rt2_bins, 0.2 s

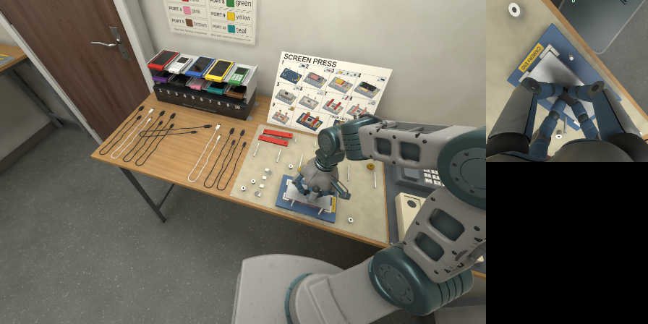R 396 -6 47, -1 1 -100, 19 98 0, 28, tips 0 -23 157, 16 0 157, 0 24 157, -16 0 157. Base. Camera 13 173 692, 59 8 -80, 13 -99 0

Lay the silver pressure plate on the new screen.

0 128 128 128 128 128 128 232 128 121 131 138 128 134 128 139 133 117 128 134 128 128 128
